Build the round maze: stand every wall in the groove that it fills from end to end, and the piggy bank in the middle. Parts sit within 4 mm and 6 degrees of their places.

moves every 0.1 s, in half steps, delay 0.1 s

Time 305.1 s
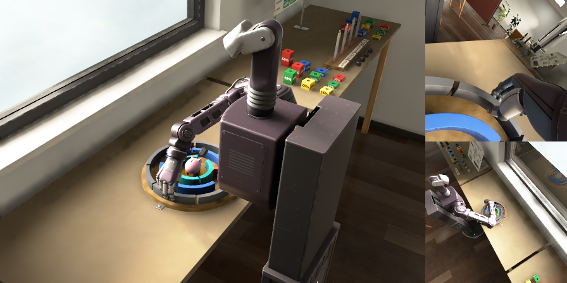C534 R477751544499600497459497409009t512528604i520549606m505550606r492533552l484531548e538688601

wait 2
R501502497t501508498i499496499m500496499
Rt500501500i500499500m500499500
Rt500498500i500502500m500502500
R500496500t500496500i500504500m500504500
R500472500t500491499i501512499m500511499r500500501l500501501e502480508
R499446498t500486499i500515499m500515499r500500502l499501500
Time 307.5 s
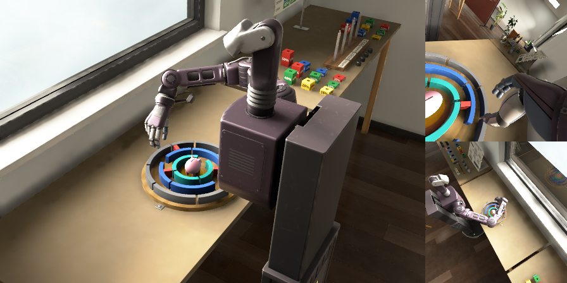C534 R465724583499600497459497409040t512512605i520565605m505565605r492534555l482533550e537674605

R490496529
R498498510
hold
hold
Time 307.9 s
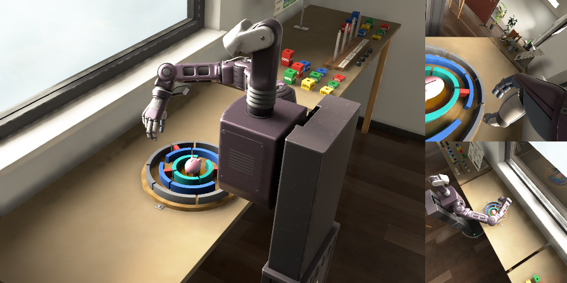C534 R463723589499600497459497409040t512512605i520565605m505565605r492534555l482533550e535674604

hold
E492502
E469509
E437518
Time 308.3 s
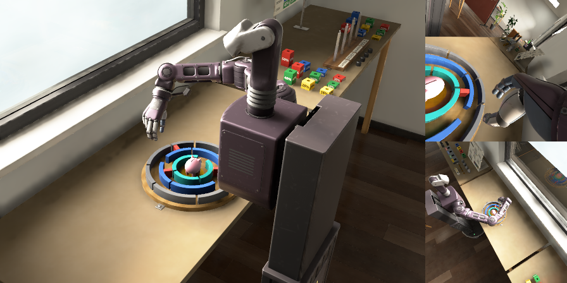C534 R463723589499600497459497409040t512512605i520565605m505565605r492534555l482533550e535673604

E404528
E380535
E372537
E379535
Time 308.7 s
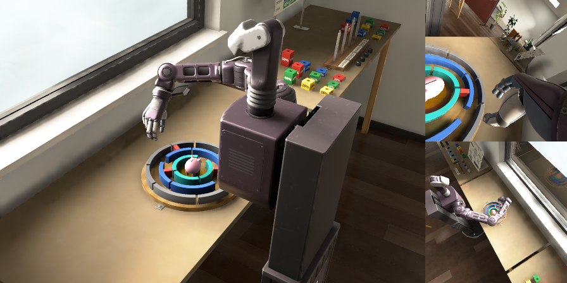C534 R463723589499600497459497409040t512512605i520565605m505565605r492534555l482533550e535673604

E402528
E437518
hold
hold
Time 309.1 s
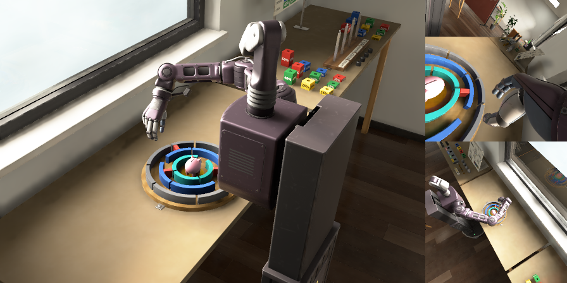C534 R463723589499600497459497409040t512512605i520565605m505565605r492534555l482533550e535673604

hold
hold
hold
hold
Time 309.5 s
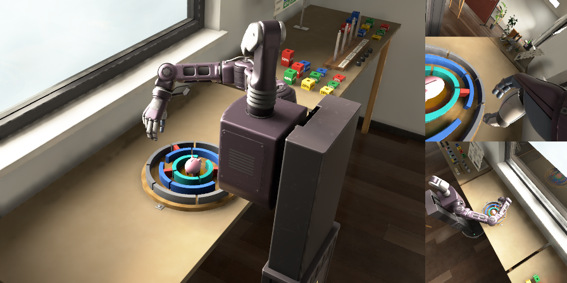C534 R463723589499600497459497409040t512512605i520565605m505565605r492534555l482533550e535673604

hold
hold
hold
hold
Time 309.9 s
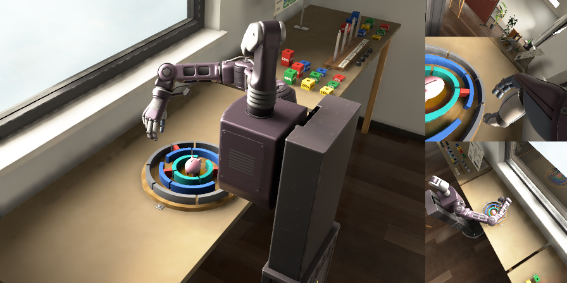C534 R463723589499600497459497409040t512512605i520565605m505565605r492534555l482533550e535673604

hold
hold
hold
hold
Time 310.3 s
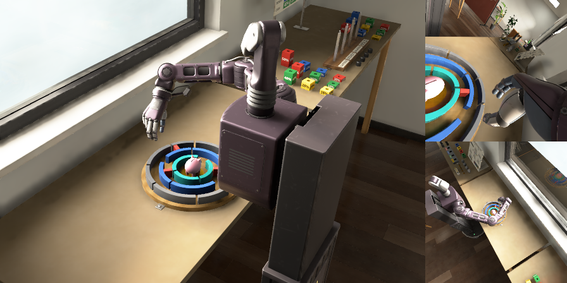C534 R463723589499600497459497409040t512512605i520565605m505565605r492534555l482533550e535673604

done
